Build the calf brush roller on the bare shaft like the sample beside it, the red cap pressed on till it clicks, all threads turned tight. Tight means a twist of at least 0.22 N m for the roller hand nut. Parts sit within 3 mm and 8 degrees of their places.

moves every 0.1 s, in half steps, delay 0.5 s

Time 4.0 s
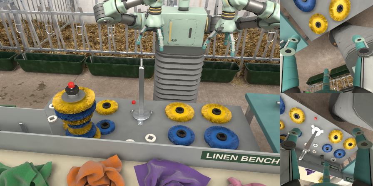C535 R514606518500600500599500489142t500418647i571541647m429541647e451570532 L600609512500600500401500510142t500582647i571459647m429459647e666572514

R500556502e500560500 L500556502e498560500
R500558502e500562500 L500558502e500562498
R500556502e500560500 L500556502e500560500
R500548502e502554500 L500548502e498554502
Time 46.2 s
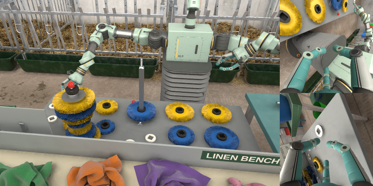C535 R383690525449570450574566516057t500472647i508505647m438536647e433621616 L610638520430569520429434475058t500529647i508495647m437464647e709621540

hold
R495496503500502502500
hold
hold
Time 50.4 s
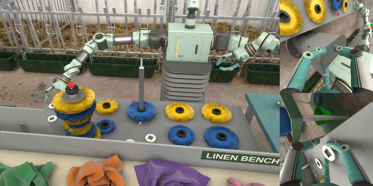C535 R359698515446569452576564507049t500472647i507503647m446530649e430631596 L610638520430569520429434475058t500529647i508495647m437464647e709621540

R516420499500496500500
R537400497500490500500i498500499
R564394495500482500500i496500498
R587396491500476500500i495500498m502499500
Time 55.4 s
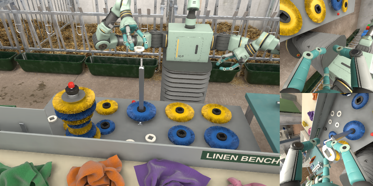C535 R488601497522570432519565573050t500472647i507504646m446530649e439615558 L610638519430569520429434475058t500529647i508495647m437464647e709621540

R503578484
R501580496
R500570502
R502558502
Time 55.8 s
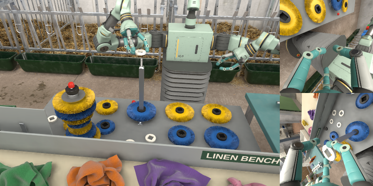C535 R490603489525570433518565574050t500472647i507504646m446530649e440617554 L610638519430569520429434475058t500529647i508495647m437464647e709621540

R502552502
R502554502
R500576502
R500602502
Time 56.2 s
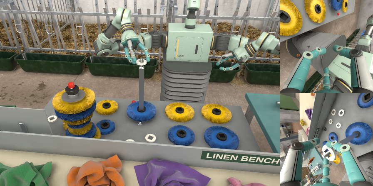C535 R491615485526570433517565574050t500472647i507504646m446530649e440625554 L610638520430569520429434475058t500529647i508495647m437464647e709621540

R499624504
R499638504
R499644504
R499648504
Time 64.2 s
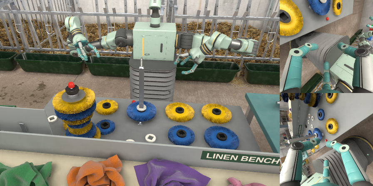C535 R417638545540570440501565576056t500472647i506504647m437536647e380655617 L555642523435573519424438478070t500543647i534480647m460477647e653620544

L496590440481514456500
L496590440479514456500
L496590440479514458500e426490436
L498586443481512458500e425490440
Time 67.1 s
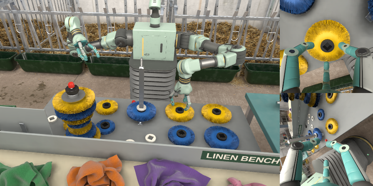C535 R417638545540570440501565576056t500472647i506504647m437536647e380655618 L555685494500600500400500508073t500544647i539478647m461478647e622618512

Lt500495500i495502500m505502500
Lt500495500i495502500m505502500
Lt500497500i495502500m504503500
Lt500501500i496503500m500501500
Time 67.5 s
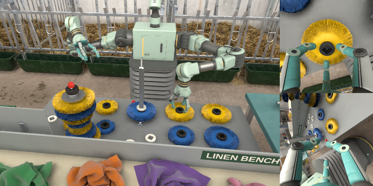C535 R417638545540570440501565576056t500472647i506504647m437536647e380655618 L555691494500600500400500508061t500537647i534480647m466481647e622621512

Lt500501500i496503500
Lt500498499i499501499m502502499
Lt500486495i487507494m516509494
Lt500475490i475514486m529516485
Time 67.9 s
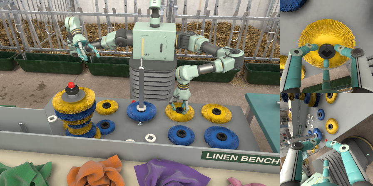C535 R417638545540570440501565576056t500472647i506504647m437536647e380655618 L555694494501600500400501508050t500532647i529483647m472483647e621623511

L500496500t500469486i466519479m536521478
L500482500t500471486
L500462500500500502500
L500432502500498502500m534522478
L498406502500492502500
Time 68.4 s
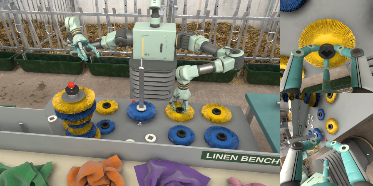C535 R417638545540570440501565576056t500472647i506504647m437536647e380655618 L555694494501600500400501508045t500531646i525486646m473484647e621623511

L492384501500484500500
L484370499500474500500
L478362498500466500500
L476358500500462500500
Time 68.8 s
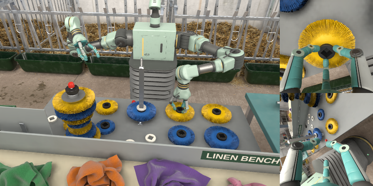C535 R417638545540570440501565576056t500472647i506504647m437536647e380655618 L554693494500600500400500508042t500529646i524486645m474483646e621622511

L474356499500458500500
L474356499500458500500
L474356499500458500500
L474356499500458500500
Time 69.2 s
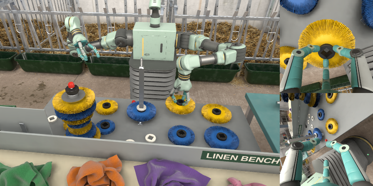C535 R417638545540570440501565576056t500472647i506504647m437536647e380655618 L553677494500600500400500502042t500529646i524486645m474483646e621613512

L474356499500458500500
L474356499500458500500
L474356499500458500500
L474358499500460500500
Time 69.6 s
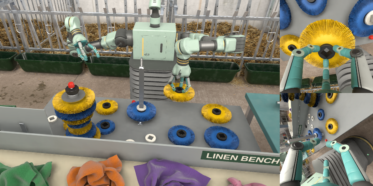C535 R417638545540570440501565576056t500472647i506504647m437536647e380655618 L549656493500600500402500480042t500529646i524486645m474483646e617601513

L470360499500458500500m534523478
L462364497500458500500
L446380496500456500500
L428402495498456500500
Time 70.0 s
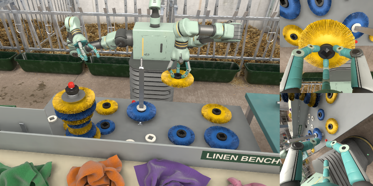C535 R417638545540570440501565576056t500472647i506504647m437536647e380655618 L545633493500600500409500458042t500529646i524486645m474483646e610587515

L408432494498456500500
L394460491498458500500
L386482490500460500500
L384496489500464500500
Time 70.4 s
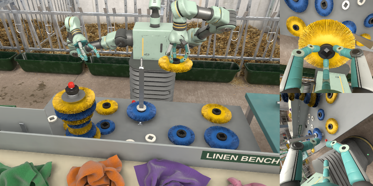C535 R417638545540570440501565576056t500472647i506504647m437536647e380655617 L540612492500600500421500439042t500529646i523486645m474484646e601574520

L386502488500466500500
L392504491498468502500
L410504492498472502500
L430502496498478502500
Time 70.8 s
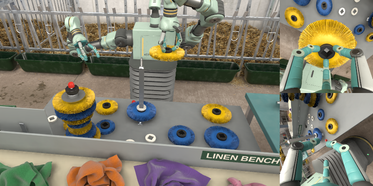C535 R417638545540570440501565576056t500472647i506504647m437536647e380655617 L527599491500600500437500422042t500529646i523486645m474484646e584565523

L458500499
hold
hold
hold
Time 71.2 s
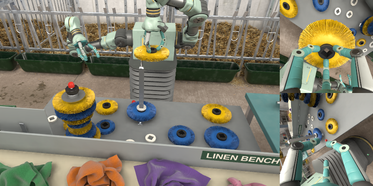C535 R417638545540570440501565576056t500472647i506504647m437536647e380655617 L508599488501600501454501411042t500529646i523486645m474484646e564565522

hold
hold
hold
hold
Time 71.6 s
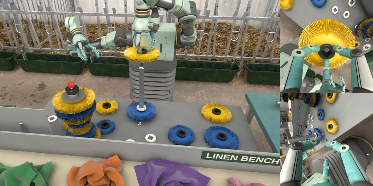C535 R417638545540570440501565576056t500472647i506504647m437536647e380654617 L499600488500600500462500407042t500529646i523486645m474484646e554567523

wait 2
L503514505502500500500
L503532505504500501500
L503560505
L504578503
L504578503i469519480m534524478e529554452
L502570502
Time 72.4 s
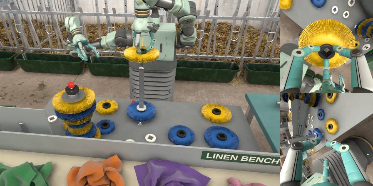C535 R417638545540570440501565576056t500472647i506504647m437536647e380655617 L499600488500600500462500407042t500529646i523486645m474484646e554567523

L501560504
L501556504
L497550504
L491544503
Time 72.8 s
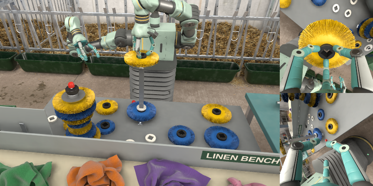C535 R417638545540569440501565576056t500472647i506504647m437536647e380655617 L499607488500600501462501407042t500529646i523486645m474484646e558571519

L489530502
L491516503
hold
hold
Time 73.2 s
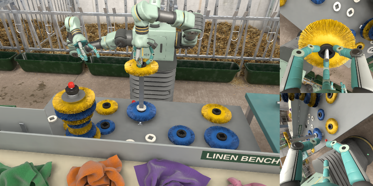C535 R417638545540570440501565576056t500472647i506504647m437536647e380655617 L499618488500600501462501407042t500529646i523486645m474484646e562578513

hold
hold
Lt500513500i499500500m497499499
Lt500525502m483491502
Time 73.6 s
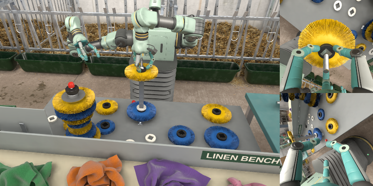C535 R417638545539570440500565576056t500472647i506504647m437536647e380655617 L498624488500600501463501407042t500529646i524486645m474484646e562582511

Lt500529502i499500500m483490502
Lt500527500m483490502
Lt500508499m487492499
Lt500497499m492495498
Lt500492500m496498499
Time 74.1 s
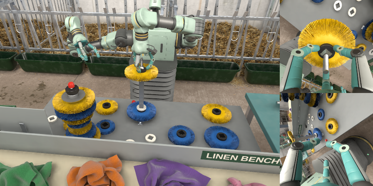C535 R417638545540570440500565576056t500472647i506504647m437536647e380655617 L498624488500600501463501407047t500533646i526486646m474483646e562582511

Lt500494500m499500499
hold
hold
hold
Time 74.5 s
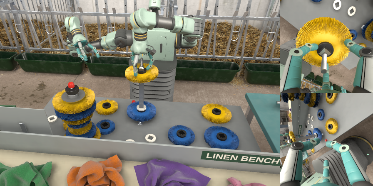C535 R417638545540570440501565576056t500472647i506504647m437536647e380655618 L497624488500600501462501407083t500560647i530484647m454472648e561582511

L502496502499500506500
L502496502498500512500
L504494503498500522500
L508492503496500532500
L508490503495500540500
L509488504494500544500
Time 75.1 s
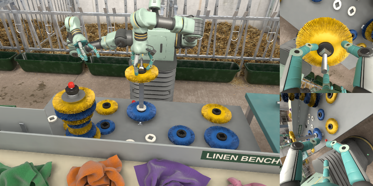C535 R417638545540570440501565576056t500472647i506504647m437536647e380655617 L497624488500600501462501407079t500553647i530484647m452471646e562582511

L511488504494500546500
L511488504494500546500
L511490504494500546500
L511492504494500546500
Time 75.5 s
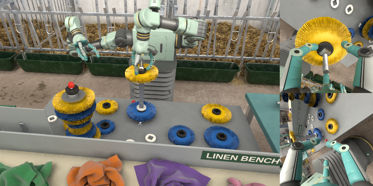C535 R417638545540570440501565576056t500472647i506504647m437536647e380655617 L497624488491600500462497407079t500553647i530484647m452471646e567585509

L511494504494500546500
L514504502494500546500
L512536502495500538500
L508574503497500530500
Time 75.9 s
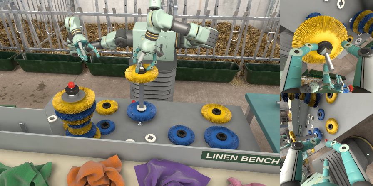C535 R417638545540570440500565576056t500472647i506504647m437536647e380655617 L498623488468595497464485408079t500553647i530484647m452471646e580593505

L504606503
L502622502
L500628502
L499630504
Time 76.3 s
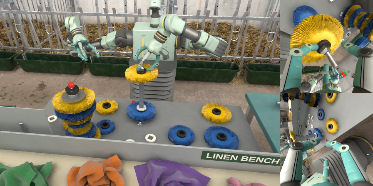C535 R417638545540570440501565576056t500472647i506504647m437536647e380655617 L499622488447585494469474408079t500553647i530484647m452471646e592605503

L499632504e515602509
L499630504
L499624504
L500614502
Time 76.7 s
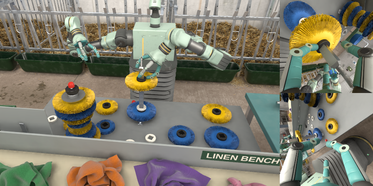C535 R417638545540570440501565576056t500472647i506504647m437536647e380655617 L500635488437577493473469409079t500553647i529484647m452471646e599621502

L500592502
L502566502
L511536504
L525510507
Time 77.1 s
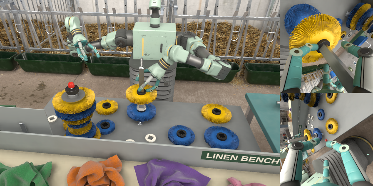C535 R417638545540570440501565576056t500472647i506504647m437536647e380655617 L500655488437577493473469409079t500553647i530484647m452471646e602636503

L547488508
L563472509
L565466510t500502500
L554468508
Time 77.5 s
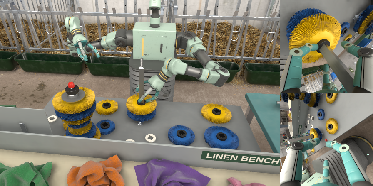C535 R417638545540570440501565576056t500472647i506504647m437536647e380655617 L500671488437577493473469409079t500553647i529484647m452471646e603646505

L533478506t500503500
Lm499501500
hold
hold
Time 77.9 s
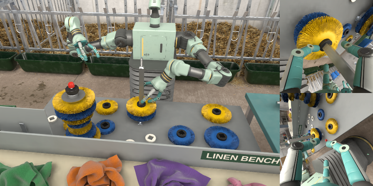C535 R416638545540569440501565576056t500472647i506504647m437536647e380655617 L505671489436577493473469409076t500553647i525485646m452471646e609647507

hold
hold
hold
L502498500
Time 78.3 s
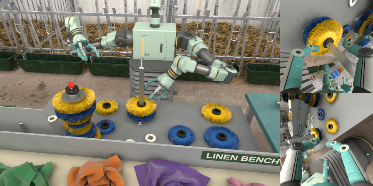C535 R417638545540570440500565576056t500472647i506504647m437536647e380655617 L512667490436577493473469409077t500555647i524485646m452471646e614645509

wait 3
Re501508484
Re501514474
Re500520465
Re500520464
R502500498e502518466 L504496501t500495500i515492501m504502500
R502506488502504498500e501514472 L516486503t500494500i514492501m505503501
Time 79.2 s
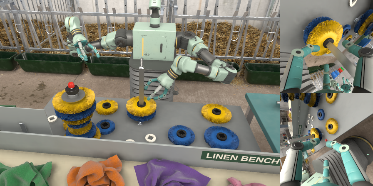C535 R417638545540570440501565576056t500472647i506504647m437536647e380655617 L512667490437577493473469409078t500556647i524485646m451472646e614644509

R503518470502508498500 L531478499500500498500t500492500i503499499m510506500
R502536441507516497500 L554482481502498490500t500497500i505497500m503501500
R503550415507524493500 L573494456504498478500t500495500m504502500
R503564393510528492500 L580514427504496466500t500491499i495503499m510506499
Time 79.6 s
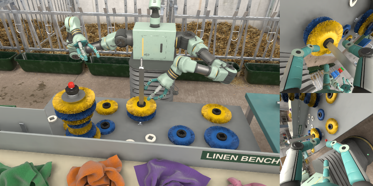C535 R417638545540569440501565576056t500472647i506504647m437536647e381657613 L512668490437577493473469409078t500556647i525485646m451472646e614645509

R507572379510532492500 L582534405506494456500t500482497i481511494m521512495
R512574374509530494500e497494449 L578546394507494450500t500500501i503498500m501500500
R521572372509530494500e492484442 L577552390507492448500t500506501m494496501
R532566376507524495500 L576552392507492450500
